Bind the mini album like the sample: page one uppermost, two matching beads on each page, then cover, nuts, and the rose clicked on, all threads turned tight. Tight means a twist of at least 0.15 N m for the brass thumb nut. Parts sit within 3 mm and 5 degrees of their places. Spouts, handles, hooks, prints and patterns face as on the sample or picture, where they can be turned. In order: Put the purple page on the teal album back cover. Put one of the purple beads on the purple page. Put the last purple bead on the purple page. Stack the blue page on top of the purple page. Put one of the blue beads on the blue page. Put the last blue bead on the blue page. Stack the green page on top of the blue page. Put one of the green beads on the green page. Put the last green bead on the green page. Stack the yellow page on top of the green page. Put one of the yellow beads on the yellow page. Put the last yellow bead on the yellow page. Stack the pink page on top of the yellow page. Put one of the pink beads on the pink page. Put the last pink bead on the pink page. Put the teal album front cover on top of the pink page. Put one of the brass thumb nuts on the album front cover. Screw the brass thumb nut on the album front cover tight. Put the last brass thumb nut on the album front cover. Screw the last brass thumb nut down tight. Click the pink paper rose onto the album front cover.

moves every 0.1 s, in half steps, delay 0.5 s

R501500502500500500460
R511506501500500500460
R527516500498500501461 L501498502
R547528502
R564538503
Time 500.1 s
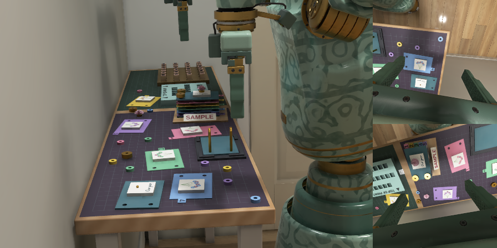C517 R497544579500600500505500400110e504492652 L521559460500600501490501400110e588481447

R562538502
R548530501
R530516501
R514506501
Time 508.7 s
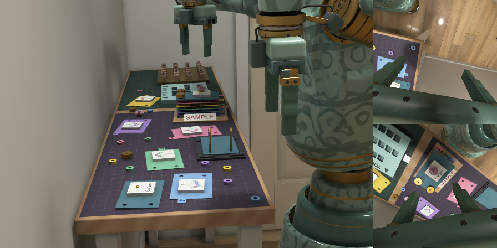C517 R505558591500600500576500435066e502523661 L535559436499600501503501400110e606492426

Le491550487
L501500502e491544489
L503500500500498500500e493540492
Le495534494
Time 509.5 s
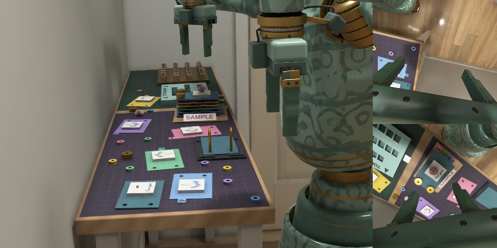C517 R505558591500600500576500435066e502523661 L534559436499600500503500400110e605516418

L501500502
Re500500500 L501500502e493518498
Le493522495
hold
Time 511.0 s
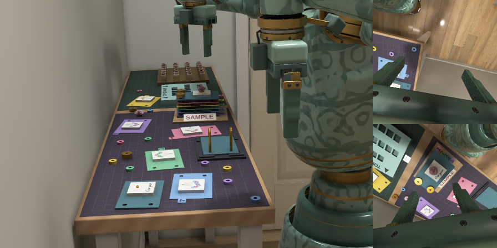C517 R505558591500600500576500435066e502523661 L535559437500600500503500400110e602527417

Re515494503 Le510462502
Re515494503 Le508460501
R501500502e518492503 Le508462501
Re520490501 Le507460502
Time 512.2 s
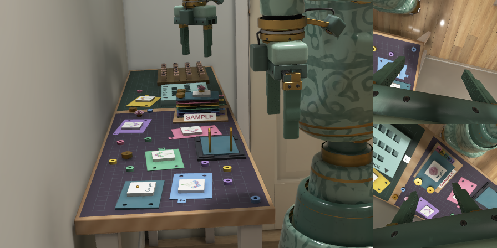C517 R505559591500600500576500435066e511519662 L534559436500600501503501400110e605507418

L500498500
hold
hold
R486498493500508500500
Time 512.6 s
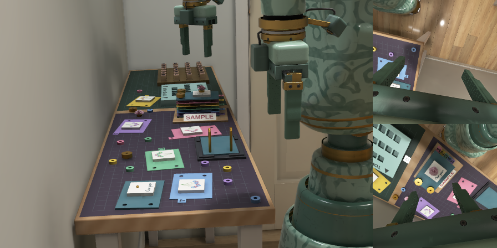C517 R505559592500600500576500435066e512518663 L535559437500600501503501400110e606504418

R471498485498516501500
R455498478498526501500
R444498472498532501500
R437498470500536500500
R436500469500538500500e477502462
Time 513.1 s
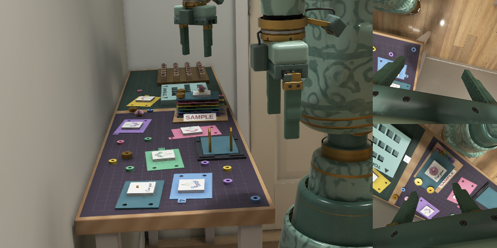C517 R505558591500600500576500435066e511518662 L535559436500600501503501400110e605504418

R434500470498538501500
R437500470500536503500
R437504470500536503500
R436510469498538501500
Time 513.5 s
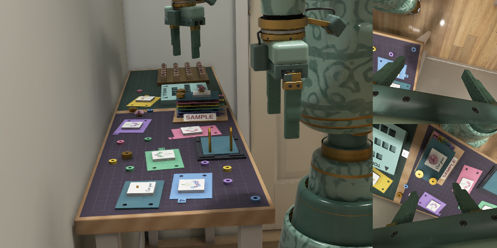C517 R495558586500600499562500421066e507517656 L535559436500600501503501400110e605504418

R437522470498536501500
R438534472500536503500e485524452
R442556473501536502500
R449576478500534500500
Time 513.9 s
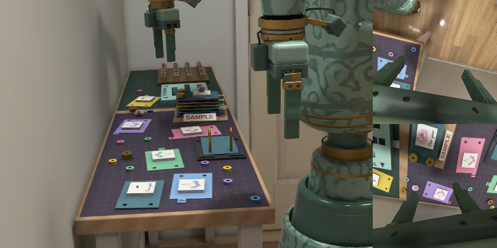C517 R481558580500600500538500408066e502516647 L535559437500600501503501400110e605503418

R464590483498530501500
R478594490500524503500
R489580496500518503500
R496556498498512501500
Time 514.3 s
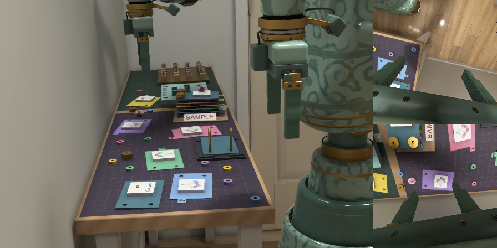C517 R468564573500600500512500401066e499521637 L535559436500600501503501400110e605504418

R500530500
hold
hold
hold
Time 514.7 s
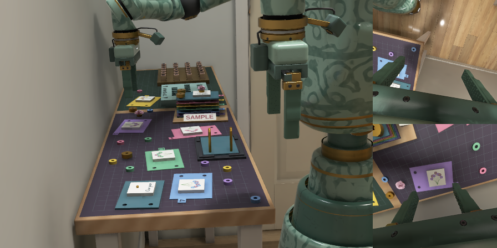C517 R461583570500600500492500400066e500530631 L535559436500600501503501400110e606504418

hold
hold
R502514499
R503528497
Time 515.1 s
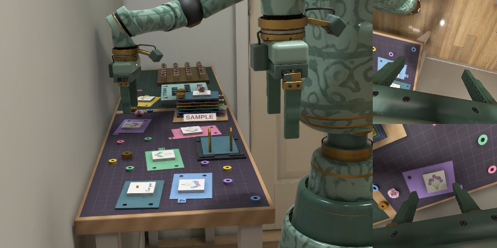C517 R460588570500600499488499401066e501532631 L535559436500600501503501400110e605504418

R503540497
R502542499
R500538500
R502526499
R502512499
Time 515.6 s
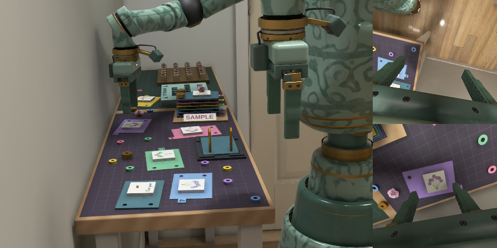C517 R460590570500600500488500401066e502534630 L535559436500600501503501400110e605504418

R501504502
hold
R501500502500500500478
hold
